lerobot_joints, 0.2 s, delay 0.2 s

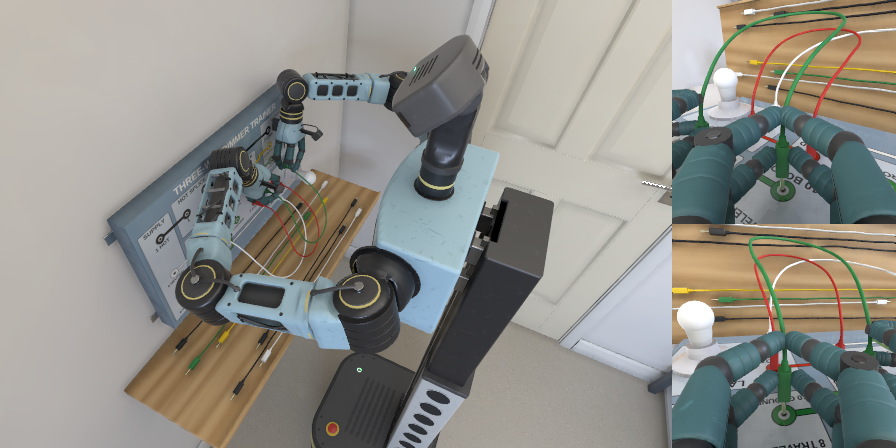R joints 80 55 -73 103 94 -93 -44, 474 -211 291, -2 17 -98, -2 98 17, 0, tips 19 -6 130, 19 8 130, -19 12 132, -19 -12 132. L joints 73 15 -74 85 88 -69 -26, 476 -108 271, -2 -56 -83, 0 83 -56, 0, tips 19 3 131, 19 -8 132, -19 -12 131, -19 10 131. Torso joints 797. Base. Camera 2 545 1016, 26 -62 -74, -90 -43 5
{"right_j1.pos": 79.7, "right_j2.pos": 55.4, "right_j3.pos": -73.0, "right_j4.pos": 103.1, "right_j5.pos": 93.7, "right_j6.pos": -92.9, "right_j7.pos": -44.0, "right_grip.pos": 0, "right_thumb_x.pos": 18.8, "right_thumb_y.pos": -5.7, "right_thumb_z.pos": 130.2, "right_index_x.pos": 18.6, "right_index_y.pos": 7.7, "right_index_z.pos": 130.2, "right_middle_x.pos": -18.6, "right_middle_y.pos": 12.3, "right_middle_z.pos": 131.7, "right_ring_x.pos": -18.6, "right_ring_y.pos": -11.8, "right_ring_z.pos": 131.7, "left_j1.pos": 73.3, "left_j2.pos": 15.3, "left_j3.pos": -74.3, "left_j4.pos": 85.4, "left_j5.pos": 87.9, "left_j6.pos": -68.7, "left_j7.pos": -25.9, "left_grip.pos": 0, "left_thumb_x.pos": 19.0, "left_thumb_y.pos": 2.6, "left_thumb_z.pos": 131.4, "left_index_x.pos": 18.6, "left_index_y.pos": -7.6, "left_index_z.pos": 132.2, "left_middle_x.pos": -18.6, "left_middle_y.pos": -12.5, "left_middle_z.pos": 130.8, "left_ring_x.pos": -18.6, "left_ring_y.pos": 10.0, "left_ring_z.pos": 130.8, "t1.pos": 797.2, "forward.pos": 0.0, "left.pos": 0.0, "turn_left.pos": 0.0}

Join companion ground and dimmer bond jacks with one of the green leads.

{"right_j1.pos": 79.5, "right_j2.pos": 56.5, "right_j3.pos": -72.8, "right_j4.pos": 104.9, "right_j5.pos": 91.3, "right_j6.pos": -90.5, "right_j7.pos": -43.5, "right_grip.pos": 0, "right_thumb_x.pos": 18.8, "right_thumb_y.pos": -4.4, "right_thumb_z.pos": 129.5, "right_index_x.pos": 18.6, "right_index_y.pos": 4.4, "right_index_z.pos": 128.7, "right_middle_x.pos": -18.6, "right_middle_y.pos": 4.4, "right_middle_z.pos": 129.5, "right_ring_x.pos": -18.6, "right_ring_y.pos": -3.9, "right_ring_z.pos": 129.4, "left_j1.pos": 74.8, "left_j2.pos": 16.1, "left_j3.pos": -76.3, "left_j4.pos": 87.0, "left_j5.pos": 85.5, "left_j6.pos": -66.2, "left_j7.pos": -22.9, "left_grip.pos": 0, "left_thumb_x.pos": 19.0, "left_thumb_y.pos": -11.4, "left_thumb_z.pos": 123.8, "left_index_x.pos": 18.6, "left_index_y.pos": 15.0, "left_index_z.pos": 119.4, "left_middle_x.pos": -18.6, "left_middle_y.pos": 6.9, "left_middle_z.pos": 121.7, "left_ring_x.pos": -18.6, "left_ring_y.pos": -8.5, "left_ring_z.pos": 121.7, "t1.pos": 796.8, "forward.pos": 0.0, "left.pos": 0.0, "turn_left.pos": 0.0}
